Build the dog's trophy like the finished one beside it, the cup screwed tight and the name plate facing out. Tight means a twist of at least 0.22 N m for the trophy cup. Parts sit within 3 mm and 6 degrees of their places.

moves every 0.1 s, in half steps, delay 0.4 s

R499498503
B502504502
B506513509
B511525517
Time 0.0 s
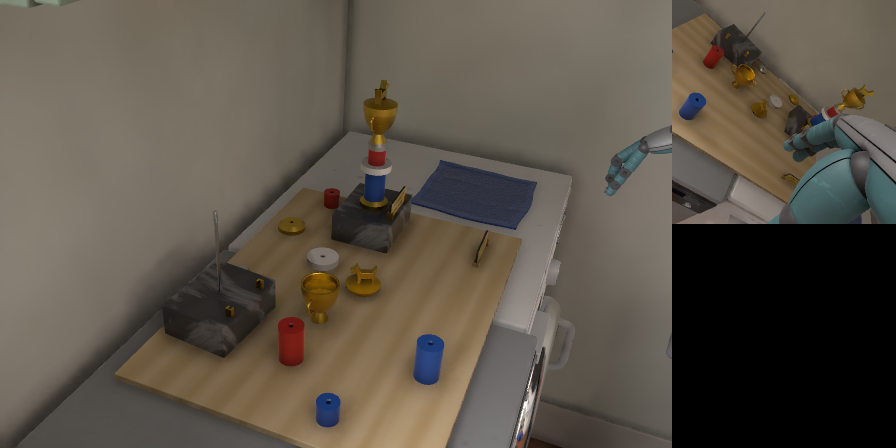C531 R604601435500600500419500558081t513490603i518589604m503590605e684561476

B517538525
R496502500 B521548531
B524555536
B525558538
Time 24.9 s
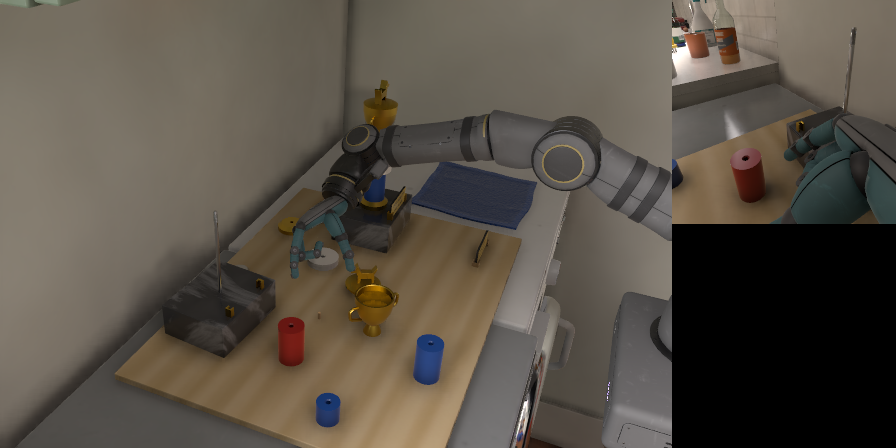C531 R501649463512565425401500484050t513497605i512582605m505537562e590603473

R450504503483550502500
R448504504484550504500
R445506503482550505500
R441508503483550506500
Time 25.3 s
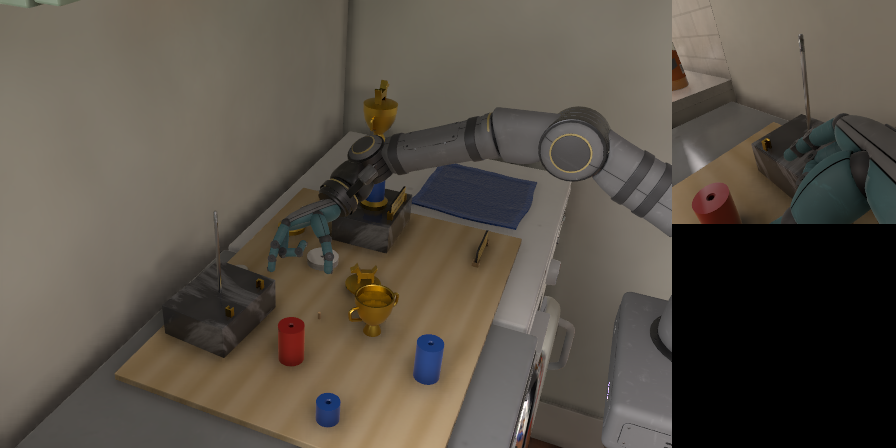C531 R494649464494558419400500507050t513497605i512582605m505537562e591599473

R435514504483550506500e487514488
R430518504484548508500
R430520504486540507500
R435522504488532506500
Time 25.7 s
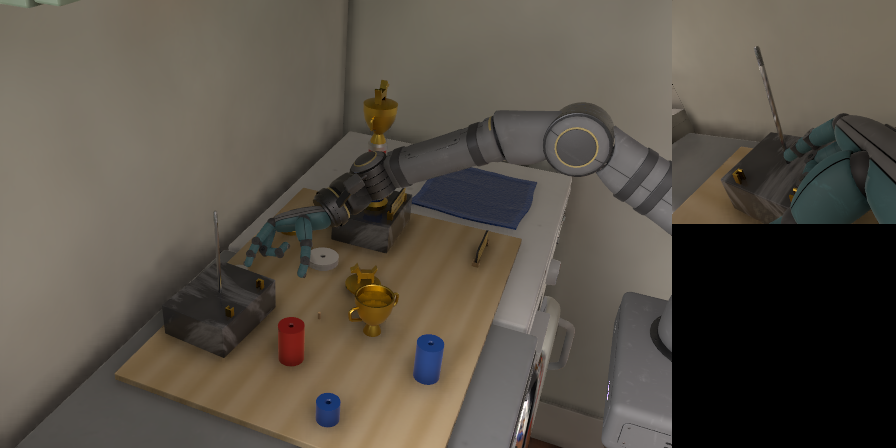C531 R484649464471550419406500533050t513497605i512582605m505537562e591598472

R453516504
hold
hold
hold
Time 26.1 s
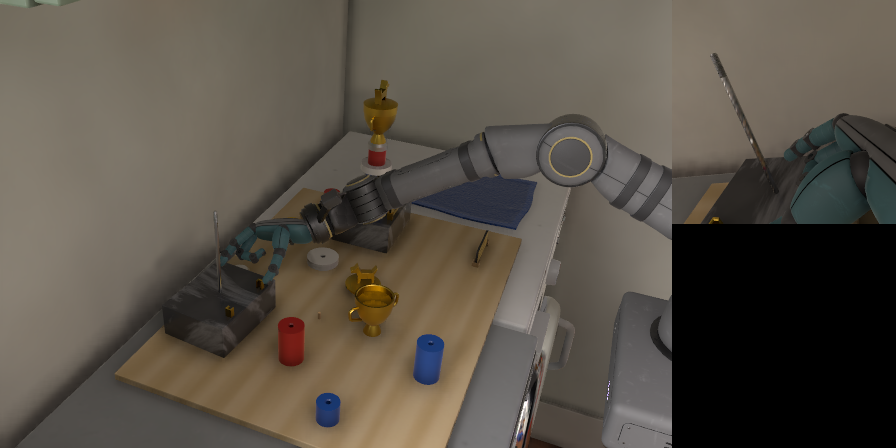C531 R472652465450542424417500555050t513497605i512582605m505537562e588603470

hold
hold
Rt504502501i501502499m500500501
Rt527518500i502511497m499499513
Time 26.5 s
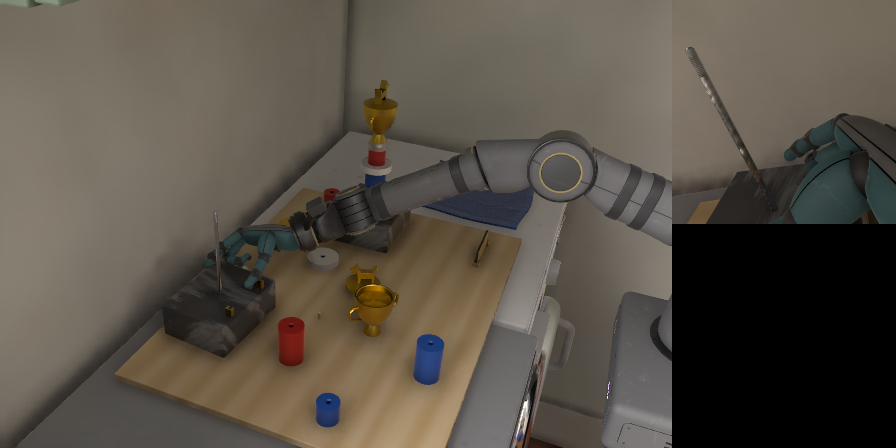C531 R469653465447541425418500558050t513497605i512582605m505537562e587607469

Rt545541489i506527488m498524538
Rt543561473i508533480m498569536
Rt515569461i507524483m499585511
Rt490554466m500564488
R499496503500502500500
Rt491510495i501498501
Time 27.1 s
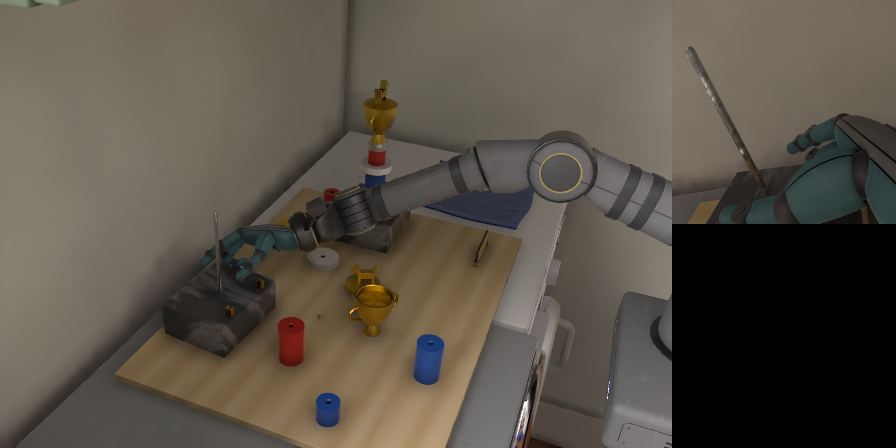C531 R469653465447541425418500558039t549522601i516601598m504546591e587607469

Rt497502500i500485509m500494504
Rt502498502i498466510m501474511
Rt501498502i498459503m501457506
Rt500498502i498467495m500458497
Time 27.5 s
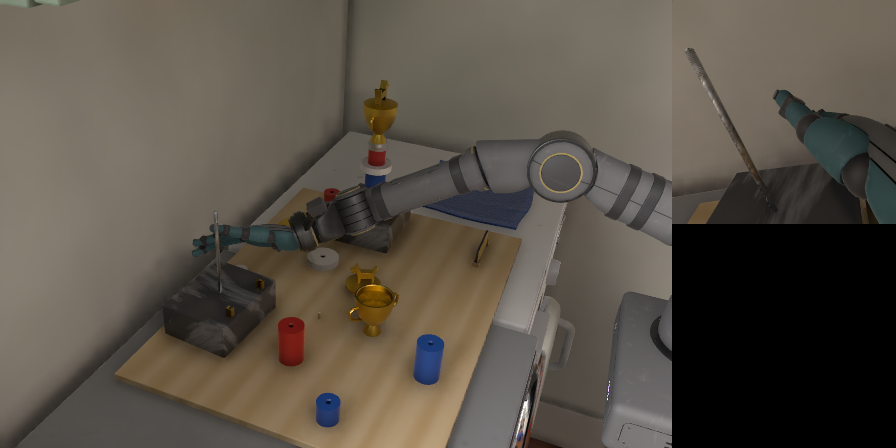C531 R469653465447541425418500558024t552584564i522618585m503623591e587607469

Rt501498502i499484494m500475494
Ri500494496m500490496
Ri500498498m500496498
Rt501499500
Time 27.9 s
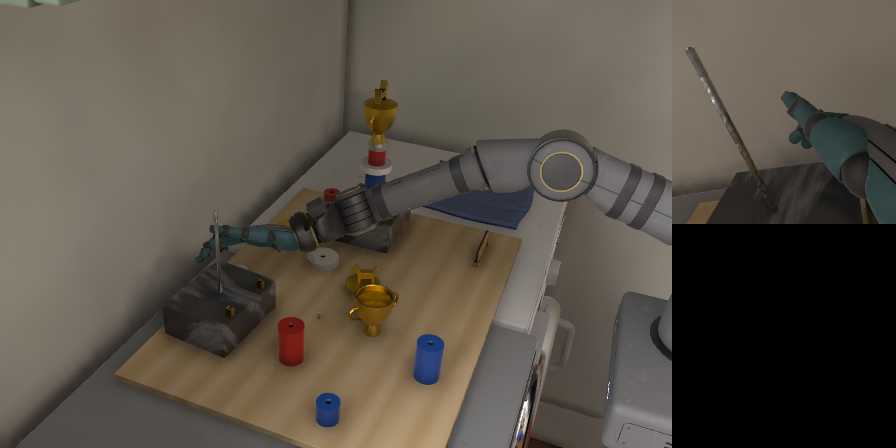C531 R469653465447541426419500558000t553583566i520578594m504588600e587606469

Rt517476510m500499499
Rt517475510
Rt516473509
Rt512472507
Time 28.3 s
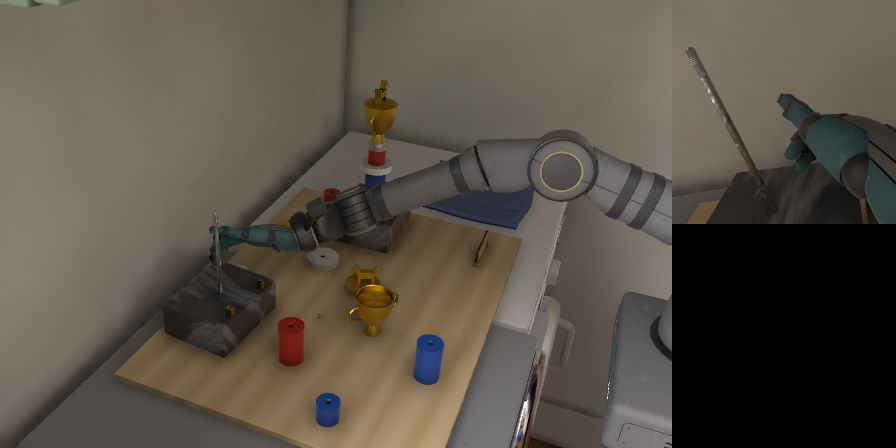C531 R469653465447541426419500558000t554581567i519568588m504571593e587606469

Rt510471504
Rt506470504
Rt502465504
Rt498467502
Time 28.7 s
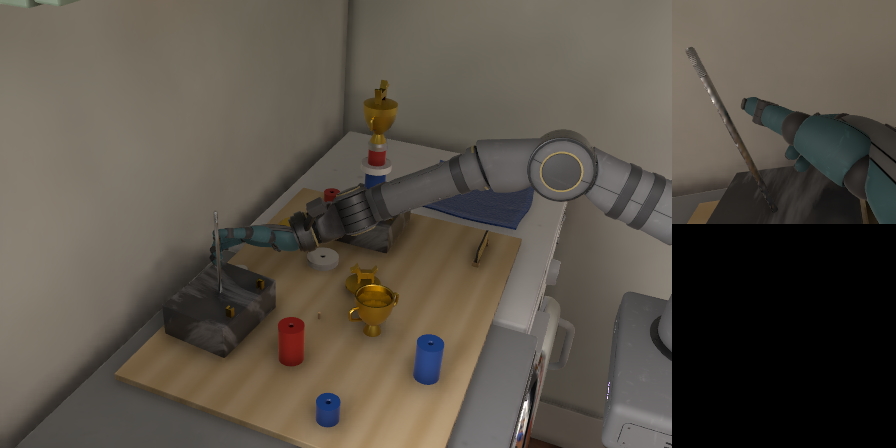C531 R469653465447541426419500558006t573551579i519568588m504570593e587606469

Rt494469501
Rt491478503
Rt490487504
Rt489494506
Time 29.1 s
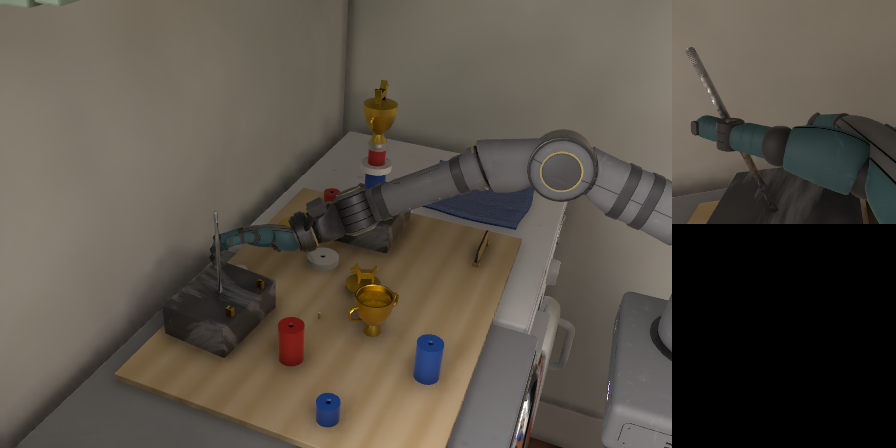C531 R469653465447541426419500558043t578513584i519568588m504570593e587606469

hold
hold
R494506483
R487514466
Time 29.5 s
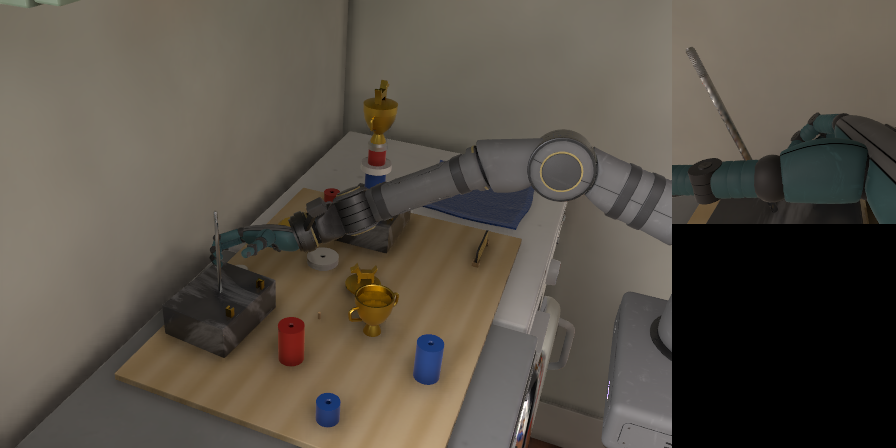C531 R469653465447541426419500558065t567492588i519568588m504570593e587606469

R485520449
R490518445
R502512450
R512506458
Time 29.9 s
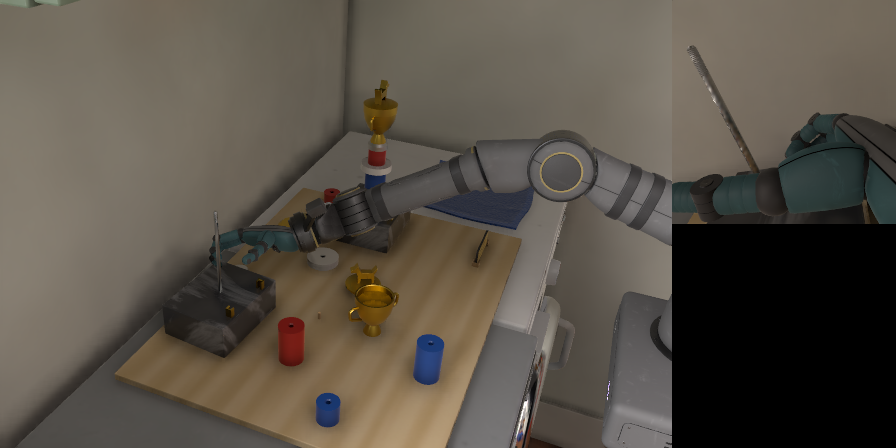C531 R468654463447541426419500558066t562491591i519568588m504570593e586607469

R520502472
R524498486
R529500495
R533498499
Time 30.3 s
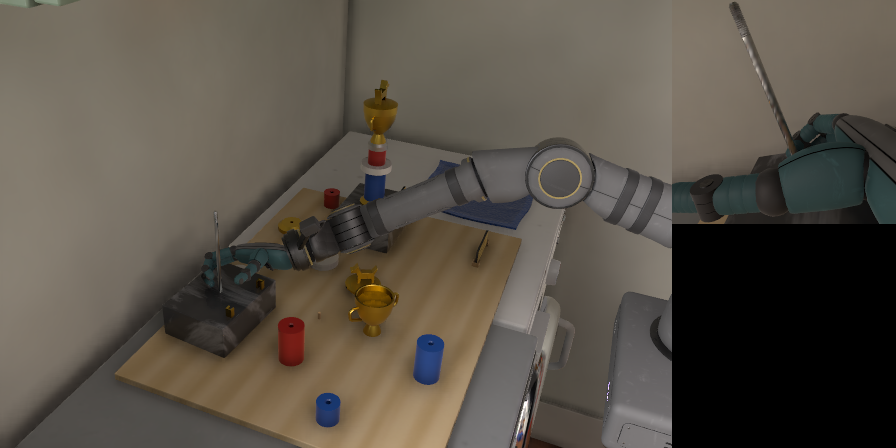C531 R468657455447541426419500558066t562491591i519568588m504570593e585607467

R545500500
R558498500
R571498502
R574500505
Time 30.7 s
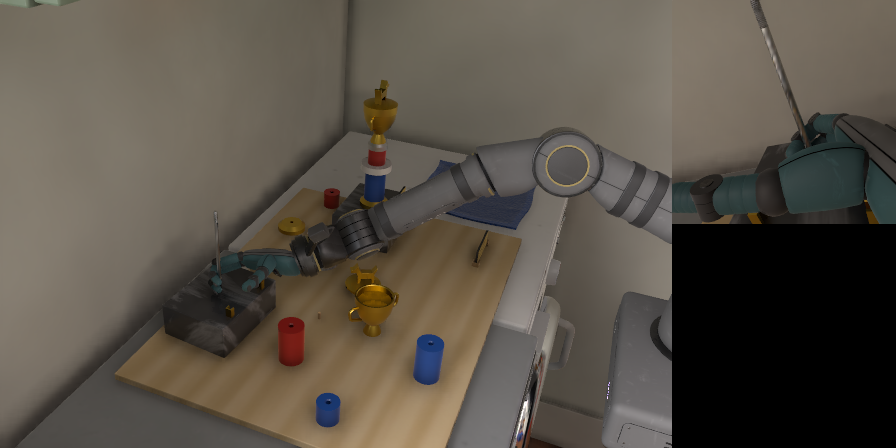C531 R471657453447541426419500558068t562491591i520571588m504572593e587603468

R559504506
R538502505499504498500
R510494506m499498499
R492490515
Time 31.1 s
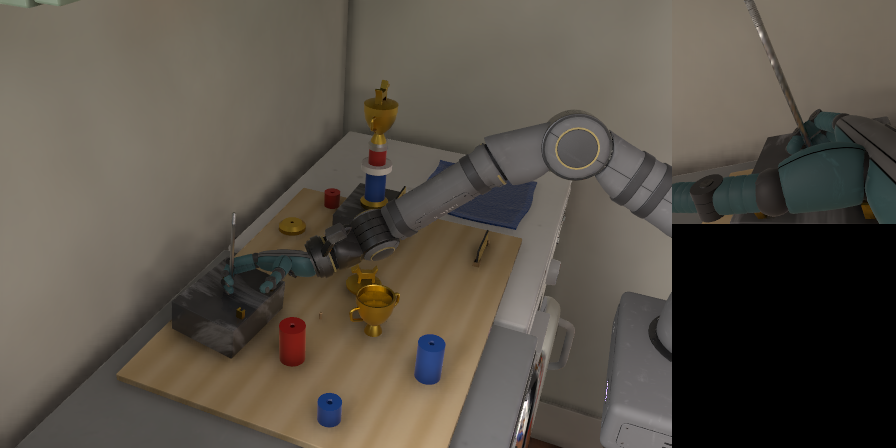C531 R479656451448541425417499556071t562491591i521573589m505575594e591596469

R489482535m500498500
R491472554m500499500
R501468569i500499500
R514470576m500500499
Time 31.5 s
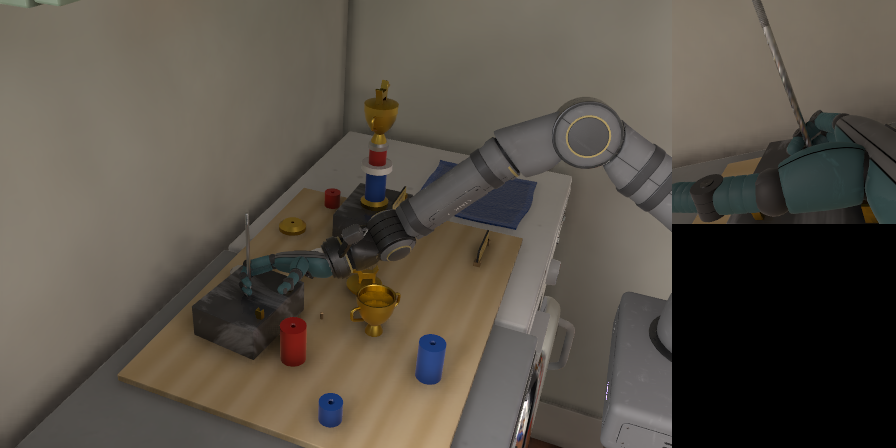C531 R482657452448541425418500557069t562491591i520571589m504572594e592594469

R518476563m500498499
hold
Rm500499500
hold
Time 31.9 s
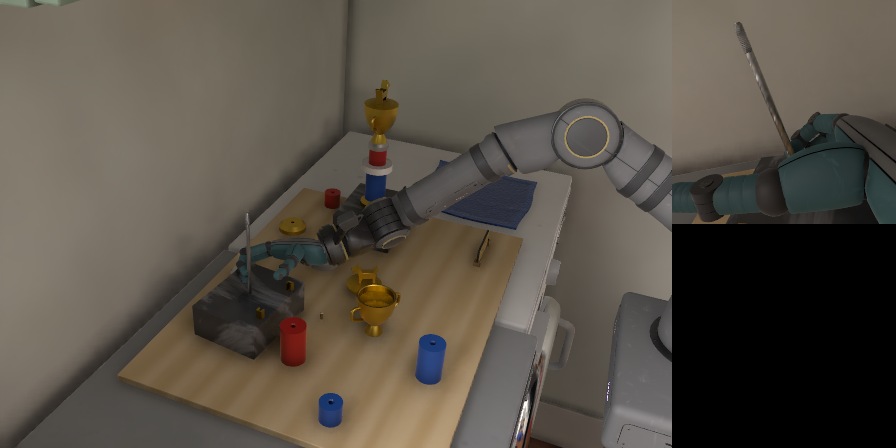C531 R482653461448541425418500557067t562491591i519568589m504572594e594594472

hold
hold
hold
Rt495499503i500502505m500501501
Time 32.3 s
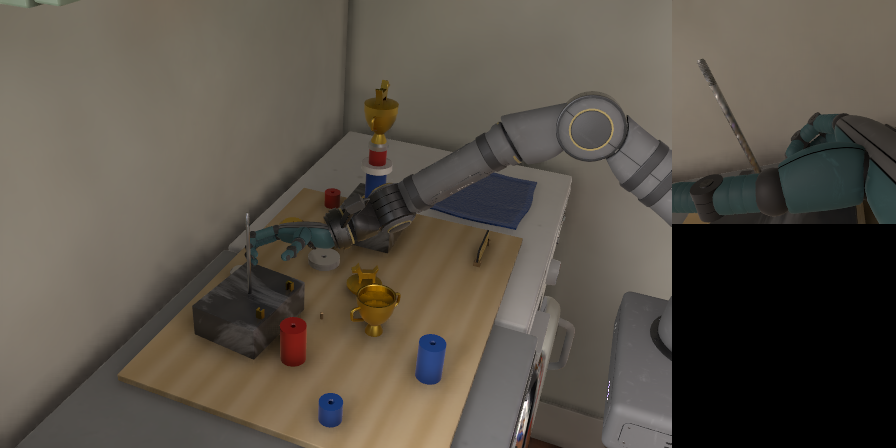C531 R483651464447541426418500558066t562491591i519568588m504571593e595593473

Rt481498508i499508513m500504504
Rt464498511i499516515m499510508
Rt464499509i499517509m499515510
Rt470501504i499510503m499514507
Ri499504500
Rt491501500m500503501
hold
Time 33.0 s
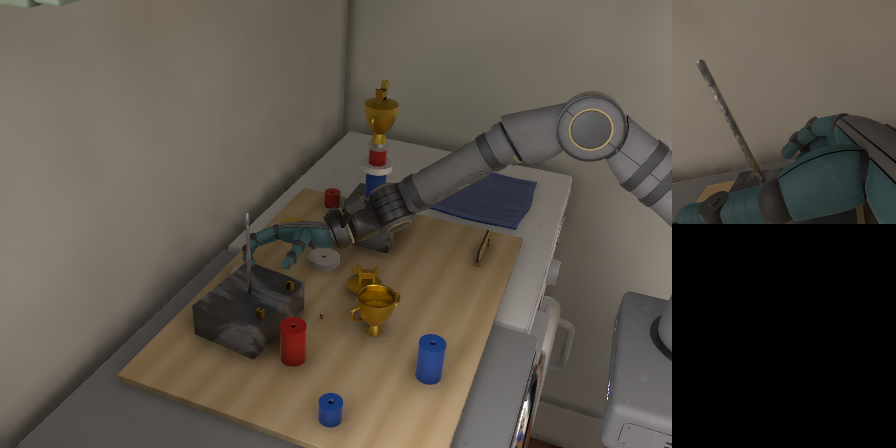C531 R483651464447541426418500558081t530488602i519585604m504581602e595593473

hold
hold
hold
hold
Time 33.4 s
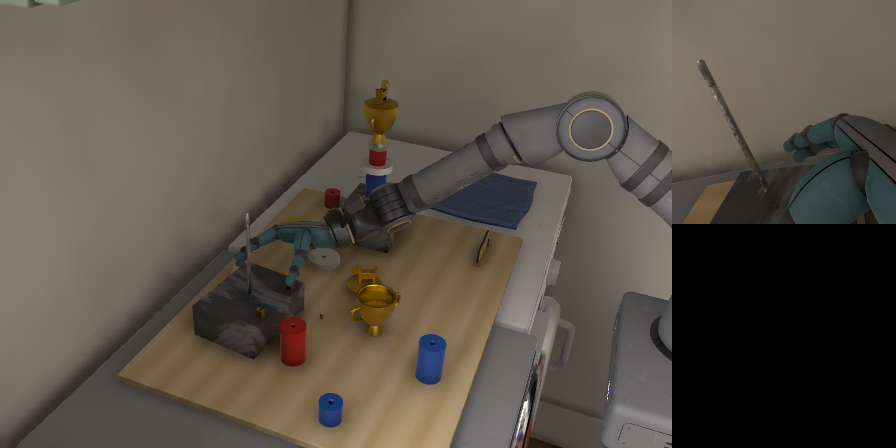C531 R483651464447541426418500558081t513489603i518589604m503590605e595593473

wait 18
R524496521502502499500t500507501i500495501m500498500
R548496543504502496500t500513501i500488501m500492500
R580496565512504492500t500516501i500485501m500488500
R603498576516504487500t500514500i500488500m500488500
R617498577521504485500t500513500i500488500m500488500
R625498578522504482500t500506500i500489500m500488500
R630500576526502480500t500505500i500495500m500488500
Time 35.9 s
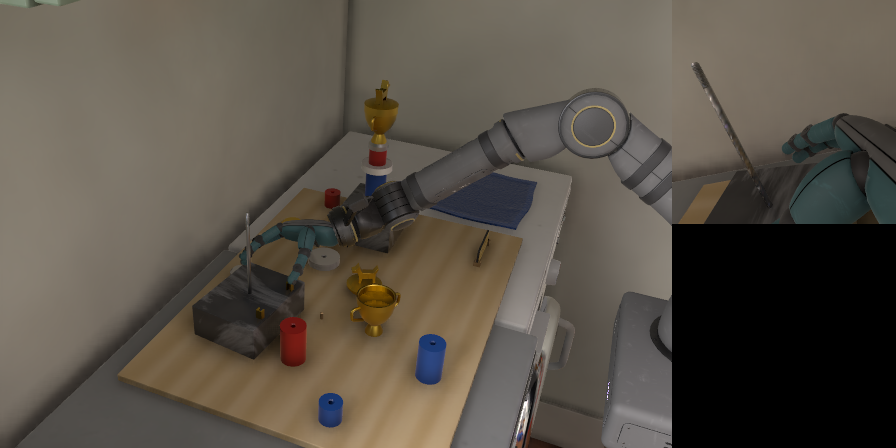C531 R487651468447542427419500559071t513498604i518580605m503584605e598589474

R633500572528500479500t500504500i500496500m500495500
R633502567530496476500t500500501i500499500m500500499
R634502565532494475500t501510499i500492499m500498499
R634502562534490474500t500501500i500499500m500498500
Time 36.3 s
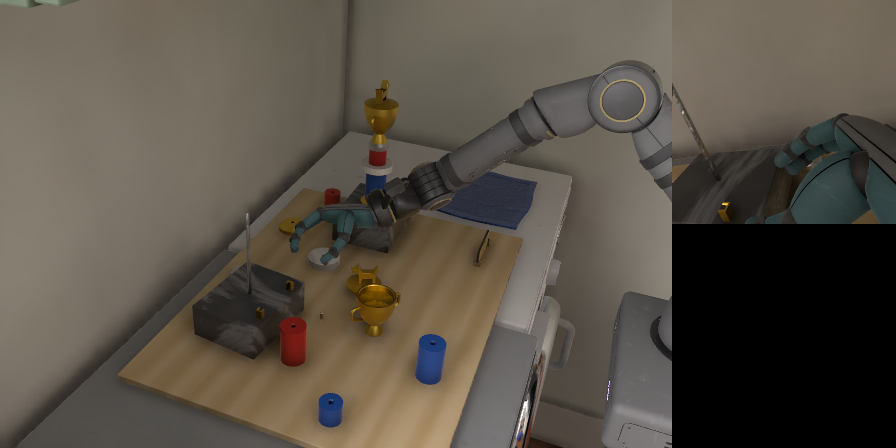C531 R504651480449554433421500561043t513511604i517565605m503569605e609579474

R636502561536488473500t500508499i500495499m500497500
R637504559536484473500t500498500i500503500
R637508559538482474500t500498500
R634512558537478477500
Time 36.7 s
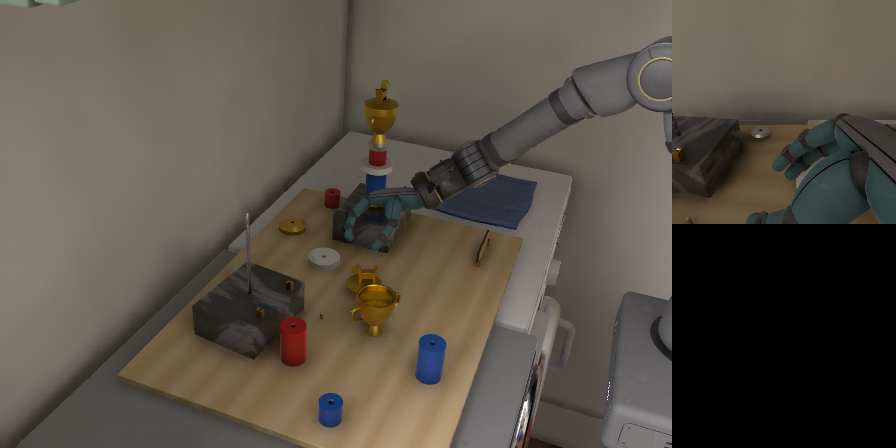C531 R525652491457570443420499560033t513517604i517560605m503565605e619570470

R633518559537478477500
R630526562535476480500
R624532563533478481500
R608536558526482485500
